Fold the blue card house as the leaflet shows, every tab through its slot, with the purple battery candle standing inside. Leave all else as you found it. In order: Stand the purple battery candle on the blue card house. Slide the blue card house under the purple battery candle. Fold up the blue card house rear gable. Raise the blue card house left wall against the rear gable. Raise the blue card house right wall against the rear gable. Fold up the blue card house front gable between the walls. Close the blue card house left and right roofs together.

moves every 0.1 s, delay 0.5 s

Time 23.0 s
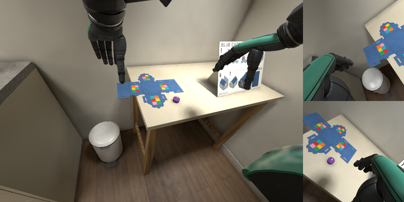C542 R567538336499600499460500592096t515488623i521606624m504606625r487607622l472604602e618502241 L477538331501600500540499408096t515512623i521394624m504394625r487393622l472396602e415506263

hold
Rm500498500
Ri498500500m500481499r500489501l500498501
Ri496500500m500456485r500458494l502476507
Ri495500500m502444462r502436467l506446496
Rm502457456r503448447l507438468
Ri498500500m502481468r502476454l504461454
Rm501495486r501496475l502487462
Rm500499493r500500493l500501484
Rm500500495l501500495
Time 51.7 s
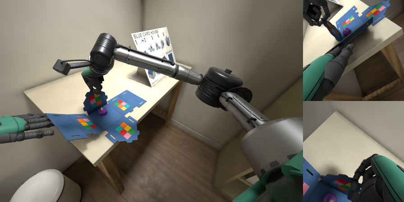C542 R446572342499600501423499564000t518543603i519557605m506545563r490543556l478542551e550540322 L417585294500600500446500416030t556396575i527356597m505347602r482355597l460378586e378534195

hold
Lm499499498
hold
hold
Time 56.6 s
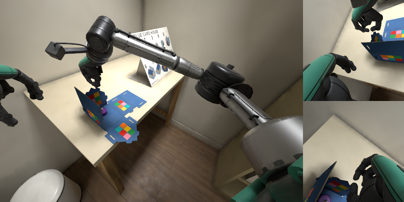C542 R449559343500600500422500562005t518534604i518564606m506544565r490542557l478541552e551535322 L427551302500600500519500402063t515492624i524416626m506413625r490460566l479461560e378524214

R552513504499490499500m500500501r500499503 L516497531499483502500t500491500i500505500m500505500
R550519501500491499500m500500501 L517498532499482502500t500496500m500504500
R548525498499493498500r500501502l501500501 L518501533499482502500t500500499m500501500
R547525497499493498500 L517500533499483502500t500495499i500504499m500505499r500500499l500500499e533489539
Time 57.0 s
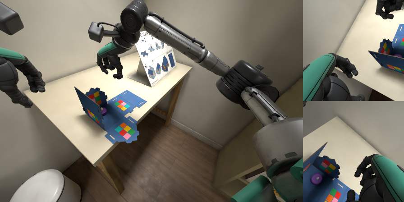C542 R470553347500600500413499549017t517524606i517570607m506544573r490540562l478539558e570535319 L430547310500600499537500407036t515480625i524431626m506428625r490460566l479461560e382520227

R547526496499493498500 L517500533499483502500t500498500i500500499m500501500r501500500l500501500e537487536
R547527496500493498500 L517501532499483502500i500499500r500500501e540487533
R547527496499493498500 L516507531499483502500r500500501l500500501e541488530
R546526496499493499500 L514514529499485502500e539496525
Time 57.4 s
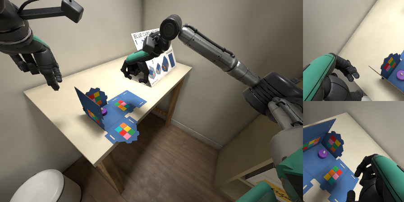C542 R492561348501600500407501537018t517524606i517570607m506544574r490539565l478539559e589539311 L437546324498600497560499420024t515473625i524435626m506434625r490460566l479461560e393515246

R546526497499494499500 L509526519500490501500
R543525497499494498500 L503534508
R527515498 L499524502
L499509499
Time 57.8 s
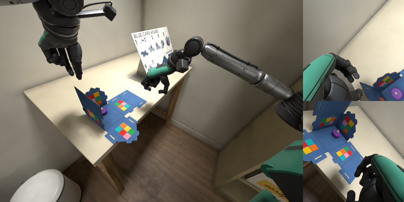C542 R512572347503600499404503527018t517524606i517570607m506544574r490540566l479539560e605538299 L444547338496600493579499438021t515471624i524435625m506435625r490460566l479461560e410509261

L500501499500500500500
hold
hold
Ri500500501
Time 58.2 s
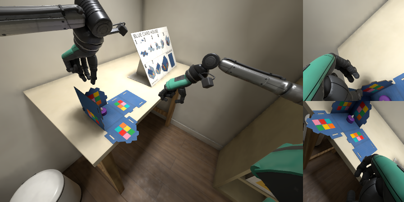C542 R529582346505600499402505520018t517524606i517570607m506544574r490540566l479539560e613535288 L446558343495600492584500445022t515471625i524435626m506435625r490460567l478461560e416513266

Rt513507503i499508505m500500505r500500502
Rt536524501i500528510m498511532r500500516l500499506
Rt548543490i502554502m497554551r497526548l496507529
Rt537557475i508561487m498597530r492577547l487539544
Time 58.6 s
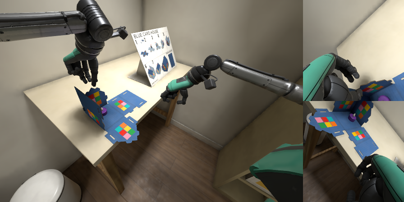C542 R529582346505600498402505520018t517524606i517570607m506544574r490540566l479539560e613535288 L446558343495600492584500445022t515471625i524435626m506435625r490460567l478461560e416514266

Rt508559466i508544480m500598496r493598518l479575525
Rt491542472i508520485r496577489l483575498
Rt488521486i504507493m501522483l494544485
Rt492507496m500506494r500511491l500513491
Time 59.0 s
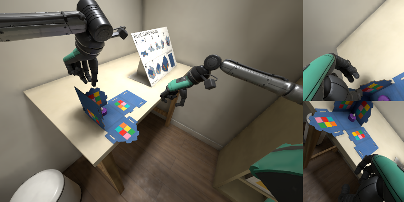C542 R529582346505600499402505520018t550543609i517598618m504554607r490540585l480539569e613535288 L446558343495600492584500445022t515471625i524435626m506435625r490460567l478461560e416514266

Rt495502501r500506494l501506494 L500502500
Rt496501502r500505495 L497512500
L495522499
Rt499500500 L496523499500501500500
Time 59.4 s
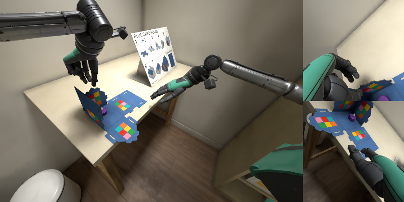C542 R529582346505600499402505520030t560602574i526642598m504651604r483638604l459617591e613535288 L446558343495600492584500445022t515471625i524435626m506435625r490460567l478461560e416514266

Rt501500499 L498518500
Rt500500499 L500510500e500500500
Le501497500
hold
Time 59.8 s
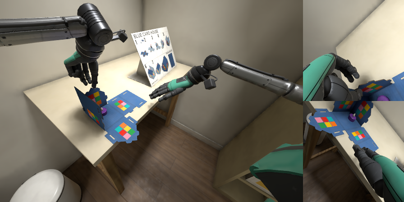C542 R529582346505600499402505520030t556603575i527644597m504653602r483644598l460622586e613535288 L445563343495600492584500445022t515471625i524435626m506435625r490460567l478461560e414516266

Lt500496500i500504500m500503500
Lt500494500i500506500m500505500
Li500506500m500505500
Lt500495500i500506500m500505500
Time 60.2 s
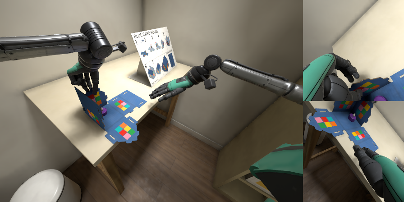C542 R529582346505600499402505520030t555604575i527644597m504653602r483644598l460623585e613535288 L445569343495600492583500445022t515471625i524435626m506435625r490460567l478461560e414517266

Lt500495500i500506500m500505500
Lt500495500i500506500m500505500
Lt500495500i500507500m500506500
Lt500495500m500506500
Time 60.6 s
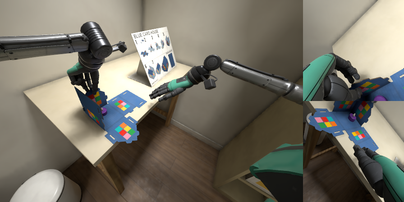C542 R529582346505600499402505520030t555604574i527644597m504653602r483644598l460623585e613535288 L445569343495600492583500445012t515467625i524440626m506440625r490460567l478461560e414517266

R500501500 Lt500496499i499503499m500502499r500500499
R500509499501500501500 L500503499t501488495i498505497m499504497r500500497l501500498
R499518499501500502500 L500505500t502481492i497508496m499507495l501500497
R499522499500500502500 L496505502498500497500t502480491i498509495m499508495r500500497
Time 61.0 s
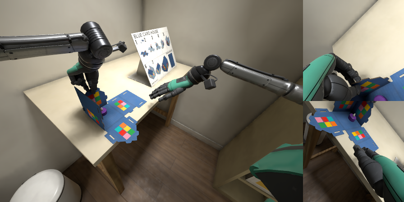C542 R529582346505600499402505520030t555604574i527644597m504653602r483644598l460623585e613535288 L445568343495600492583500445001t515462625i524446626m506445626r490460567l478461560e414517266

R499523500500500502500 L493504505496500494500i498510496r500500497l501500497
R498523500501500502500 L491504506494500492500r500500497
R498520500501500502500 L491504506494500492500r500500497l501500498
R499512500 L492504505495500493500r500500497l500500498
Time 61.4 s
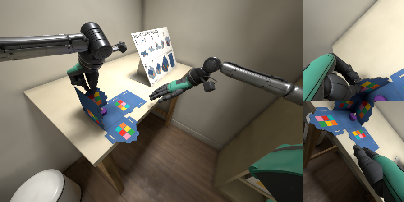C542 R529586346504600499402504520030t555604574i527644597m504653602r483644598l460623585e614535288 L445569343495600493583500445000t515460624i523448625m506447625r490460564l479461558e414518266

R500504501500500501500 L494504504495500494500
L496504503r500499497l500500498
R500500500
Ll500499498
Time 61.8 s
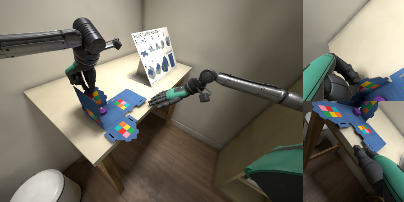C542 R528595345501600500402501520030t555604574i527644597m504653602r483644598l460623585e614536287 L442569345505599486583488445000t515459624i524448625m506447624r490460561l479461555e413520266

hold
R497500503 Lr499499499
R482500513500499500500
R466500525500498500500 Lt503481492r499499499l500499499
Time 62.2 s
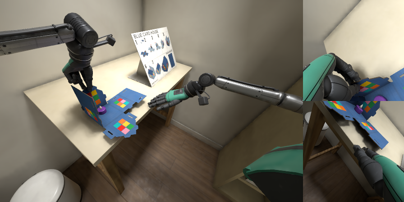C542 R528597345500600500402500520030t555604574i527644597m504653602r483644598l460623585e614536287 L440569346510598482582481446000t515460624i524449625m506447624r491459558l479461553e413520267

R459500532500496500500e465521538
R458500533500494500500
R460498532501491500500 L504503498502500503500m500508497r500498499
R462497529501488500500m500500499 L507502495504500505500
R465493525501485501500i500499501 L509502493505500507500
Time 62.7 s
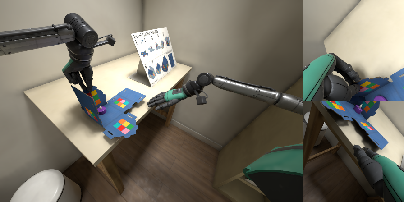C542 R523597349500600500402500518030t555604574i527644597m504653602r483644598l460623585e608542295 L440569346510598482582481446000t515460624i524449625m506447624r490459557l479460552e413521267

R468489519500484501500 L508502493505500507500
R472484512500484500500 L508502494504500507500
R475480505501484500500i500500499 L508503494504500506500
R477480500501484500500t502500500i500501499m500500501 L505503496503500504500
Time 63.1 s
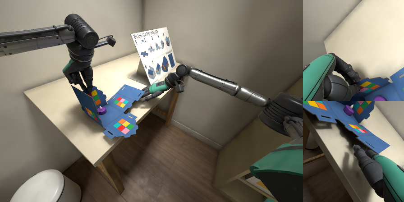C542 R505597363501600500400501508030t555604574i527644597m504653602r483644598l460623585e589549309 L441570345508598484583485446000t515459624i524448625m507447625r490457556l478459551e413520266

R477482497500484500500
R477487495500484500500
R479492495500485500500t499501499i500501499e472491506
R487496497500491500500t498501500
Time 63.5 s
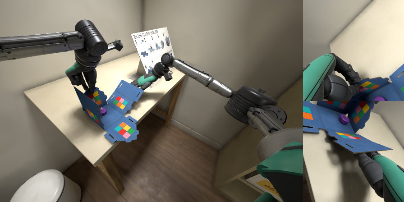C542 R492591369500600499401500484029t555603575i526643598m504653601r483644598l460623585e571549317 L444569343498600491584497445000t515459624i524448625m507447625r490457556l478459551e413519266

R495498499i501500499
Rt499500500i501501499 L501503499
Rt501499500i501501498
R499500500500499500500t501500500i501500499
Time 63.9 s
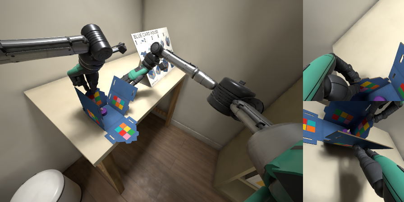C542 R482585368500600500408500460030t557603575i526643598m504653602r483644598l460623585e558545321 L445569343495600493584500445000t515459624i524448625m507447625r490457556l478459551e413519266

R495500497500497500500t501500500i500500499 L500504500
R491499493500495500500t499500500
R491500492500495500500m500501499
R492500493500497500500t499500500
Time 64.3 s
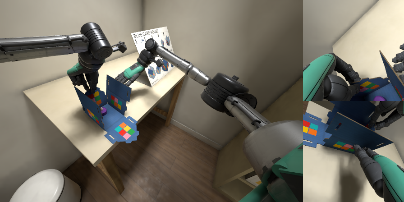C542 R480583367500600500410500456029t555604574i527644597m504653602r483644598l460623585e557544321 L445569342495600493584500445000t515459624i524448625m507447625r490457556l478459551e413518266

R494500494m501501498
R498500496500500500500m502500499
R511502502500505500500i500501498
R523502507500509500500i501503496m504502497 Lt504481493m498508496l500499500
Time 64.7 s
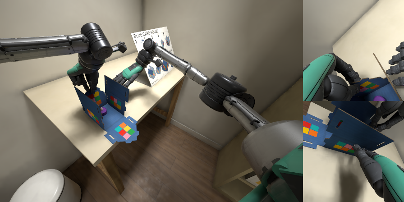C542 R478583365500600500413500451028t556604574i527641600m503653603r483644598l460623585e554544321 L445569343495600493584500445000t515459624i524448625m507447625r490457556l478459551e413518266

R521501507500508500500m501501499
Ri500503496
hold
Rm499500501
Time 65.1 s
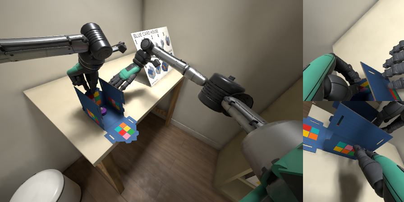C542 R477583364500600500413500451028t555604574i526641600m503652603r483644598l460623585e556545321 L445569343495600493584500445000t515459624i524448625m507447625r490457556l478459551e413518266

R503500499
R520502493500502500500 L500505499
R538504486500504500500e545502489
R547505482500505500500 L501506499
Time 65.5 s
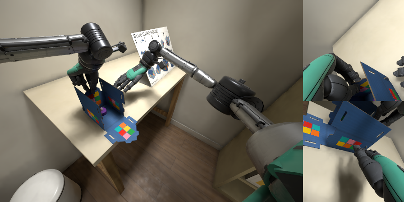C542 R483584366500600500409500459029t555604574i526641600m505654601r483644598l460623585e562546320 L445569343495600493584500445000t515459624i524448625m505447625r490457556l478458551e413518266

R547505481500504500500
R544506478500504499500
R540507474499504499500 L499505500
R533508467 L497505502497500498500
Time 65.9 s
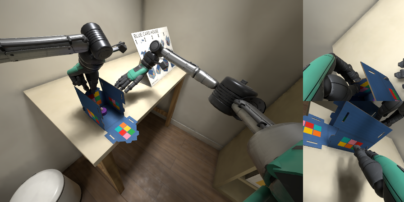C542 R489584364500600500408500461029t555604574i526641600m504654602r483644598l460623585e572547318 L445569343495600494584500445000t515459624i524448625m505447625r490457556l478458551e414518266

R526510461499501500500 L495506503496500496500
R521511457 L494506504495500494500
R518511455 L493506504495501494500
R515512455 L493506505495501494500
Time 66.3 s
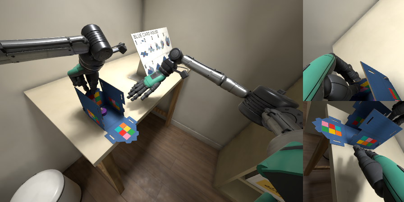C542 R508587355500600501406500467029t555604574i526641600m504654602r483644598l460623585e593546308 L445569343495600494584500445000t515459624i524448625m505447625r490457556l478458551e413519266

R509512457 L494506504495500494500
R494510467
R478507478
R470504486
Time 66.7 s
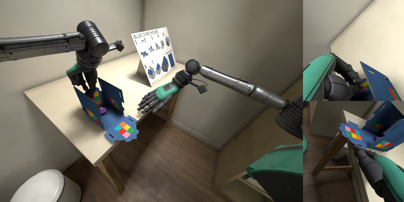C542 R519591338500600501405500469029t555604574i526641600m504654602r483644598l460623585e608541294 L443569344501599488583492445000t515459624i524448625m505447625r490457556l478458551e413520266

R471501490
R480493494500501500500m500500499e490504512 L501505498501500501500
R489486497500502500500 L504504497502500503500e499498499
R491480498500503500500m500500499r499501499 L506504495503500505500e500496499
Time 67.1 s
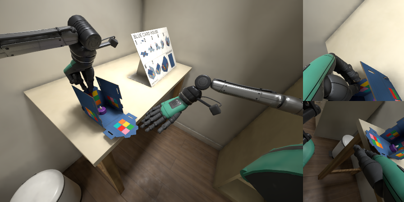C542 R520596321500600500405500469029t555604574i526641600m504654602r483644598l460623585e612538289 L441570345507598484583485446000t515459624i524448625m505447625r490457556l478458551e413521267

R488479499500504500500 L507504494503500505500
R484479501500506500500 L507505494503500505500
R482482502500507501500m500500501 L506505495503500505500
R482486502500507501500l500501499 L506505496503500504500
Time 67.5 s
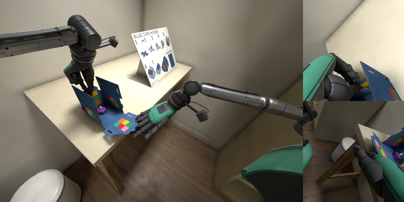C542 R511594317500600500405500469028t555604574i526641600m504653602r483644598l460623585e609541294 L442569345506599485583487445000t515459624i524448625m505447625r490457556l478458551e413520266

R484490502500506500500 L504505497502500503500
R490494502500504500500l499502498
hold
R499500501
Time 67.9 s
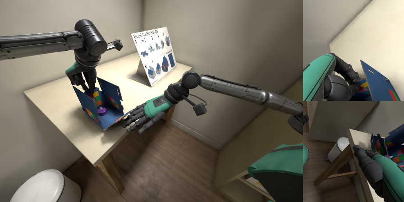C542 R505586317501600500403500477028t555604574i526641600m504653601r482645597l460622586e606541297 L444569343499600491583496445000t515459624i524448625m505446625r490457556l478458551e413519266

hold
hold
R496501496500503500500 L502505498
R492501491500506500500 L504504497
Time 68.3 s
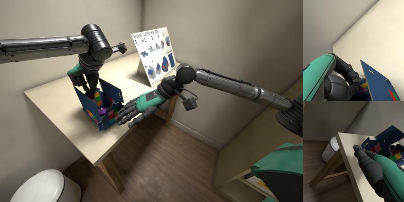C542 R499582318500600500401500484028t555604574i526641600m504653602r482645597l460623585e603542300 L445569343495600494584501445000t515459624i524448625m505446625r490457556l478458551e413518266

R492501491500506500500 L505504496
R494502495500505500500 L505504496
R494502499500504500500l500500499
R493501502500503500500
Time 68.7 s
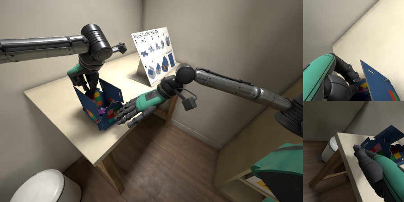C542 R499582318500600500401500485028t555604574i526641600m504653602r482645597l460624585e603542300 L445569343495600494584501445000t515459624i524448625m505446625r490457556l478458551e413518266

R493500503l500499500
R494500504
R496500504l499499501 Lt503482492i497511495
R499501503
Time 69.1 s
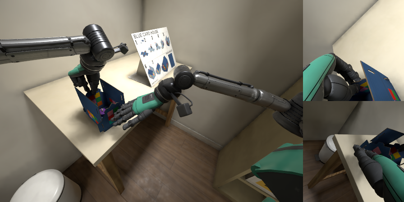C542 R496583314500600500400500493028t555604574i526641600m504653602r483645598l460624585e602543301 L446569341495600494584501445000t515459624i524448625m505446625r490457556l478458551e413518266

R511500498r496504496l498500501
R522499494r495504495
R518499494r498501498l499501500
R507499497r501498501l500501499
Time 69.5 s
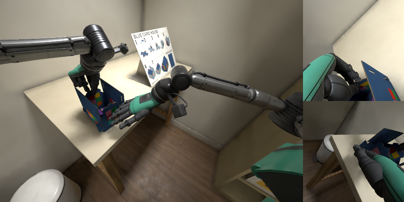C542 R494583315499600500400499494029t555604574i526641600m504653602r485643600l461622585e600544302 L446569341495600494584501445000t515458624i524448626m505445625r490457556l478458551e413518266

R501500500r501499500
Rr501499500
R502499501500499500500r501499500
R513492505500493500500r500503495
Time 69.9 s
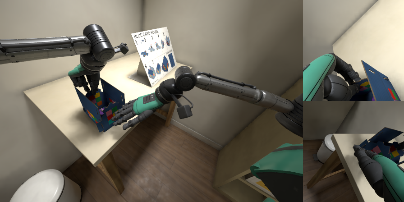C542 R500583314500600500400500495029t555604574i526641600m504653602r481646597l460622586e606541297 L446569341495600494584501445000t515459624i524448625m505446625r490457556l478458551e414518266

R522484509500486500500 L501504500498500499500
R519480509502483502500 L500504500495501495500
R509479506505484505500 L499504501492501491500
R495480504507486507500 L498504501490500488500
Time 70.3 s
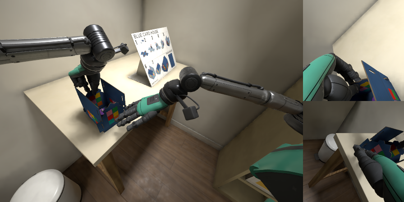C542 R500583313500600500400500495029t555604574i526641600m504653602r482641603l460623585e606541297 L447569341495600493584501445000t515459624i524449625m505447625r490457556l478458551e414518266

R485482502508487509500 L498505501490500488500
R480484501508488510500
R478484500509489510500 L500504500498500497500
R477484499509490511500i501502497
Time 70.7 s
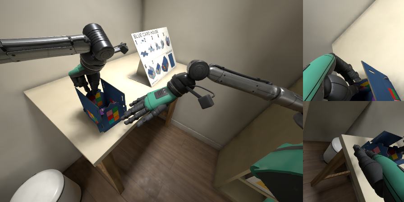C542 R507576317497600502403498475029t555604574i526641600m504653602r483642602l460623585e609538294 L446569341499599489583494445000t515459624i524449625m505447625r490457556l478458551e413519266

R477484499509490511500
R477484500509490511500
R477485500509489511500e490503510
R477485500509489511500
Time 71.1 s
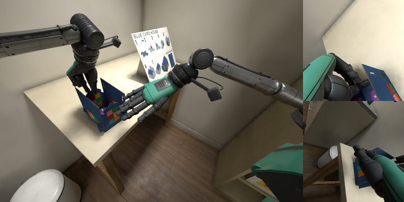C542 R501568317482598512411489457029t555604574i526641600m504653602r483642601l460623585e606539297 L446569341512597479582479446000t515461624i524449625m505448624r490457556l478458551e413521267

R477484501510490511500
R476484501510490512500
R478486500509490511500
R486491500505493507500
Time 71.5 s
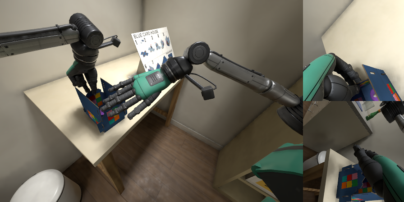C542 R490561317464591521421482442028t555604574i527641601m504653602r483642601l460623585e602541302 L446569341512597479582478447000t515461624i524449625m505448624r490457556l478458551e413521267

hold
R500500501500500500500
hold
R500500500
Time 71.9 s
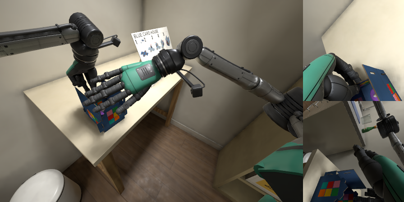C542 R479553318446580526434480427028t555604574i527641601m504653602r483642601l460623585e596544306 L446569341512597479582478447000t515461624i524449625m505448624r490457556l478458551e413521267

Rt511492504i500498502m500498502
Rt523467521i499487512m501489510r501478515l501492508
Rt515437538i498475519m502474518r504429516l506460520 Lt504479492i497509496m500506497
Rt480414546i498473518m502461519r507402483l515425503
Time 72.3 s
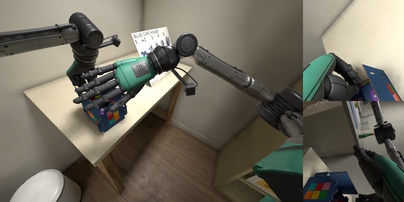C542 R477552318442577526438479424028t555604574i527641601m504653602r483642601l460623585e595545307 L446569341512597479582478447000t515461624i524449625m505448624r490457556l478458551e413521267

Rt441413531i498478512m501464513r506424453l517426470
Rt445442513r504467449l507456458
Rt465469499l505488472
Rt489488497m500498500l504500489
R498501501t495495499l502500495
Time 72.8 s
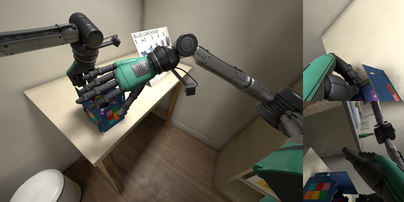C542 R477552317442577526438479424052t577563602i525623616m506636617r485595622l464600601e595544307 L446569341512597479582478447000t515461624i523449625m505448624r490457556l478458551e413521267

R491509506
R483518512500499500500t498501500i500499500m500499500 Lt503481492i499509497m500506498
R480522514
R480522514 Lt503481493
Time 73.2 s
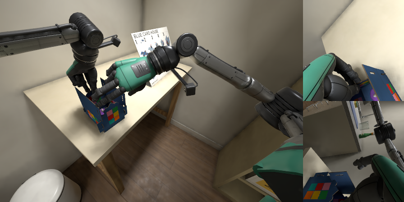C542 R477552317442577526438479424096t519491624i524606624m506606625r490540567l477539564e595544307 L446569341513597479582478447000t515460624i522449625m506448624r490457556l478458551e413521267

R482521513 L501504499m500505498
R485520511t500503501i500497501m500498500 Lt503481493
R491514507e494503502
R497508503t500503501i500496502
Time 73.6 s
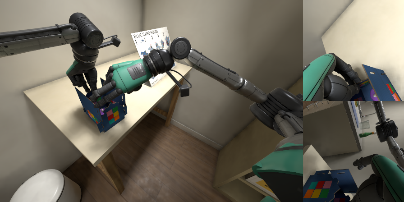C542 R472557321442577525439479424096t515488623i524605624m506606625r490540566l479539560e589548310 L446569341512597479582478447000t515460624i523449625m506447624r490457556l478458551e413521267

Rt500502501 L500504501
L498504502
Rt500501500i501495502 L498504502499500500500
hold
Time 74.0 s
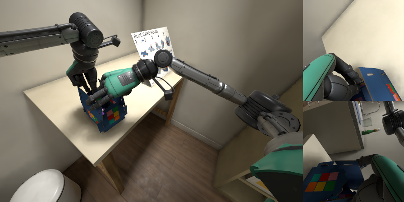C542 R465566325442577525439479424096t515489623i524605624m506604625r490540566l479539559e584552312 L446569341512597479582478447000t515461624i524449625m506448625r490457556l478458551e413521267

hold
Rt500499500
hold
hold
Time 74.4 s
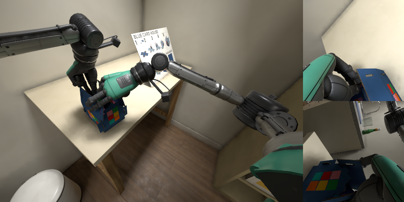C542 R464566326442577525439479424096t515492624i523604625m506604625r490540566l479539559e583552312 L446569342512597479582478447000t515461624i524449625m506448625r490457556l478458551e414521267

Ri500501500
Ri500502499 L501504499
hold
Ri500502499
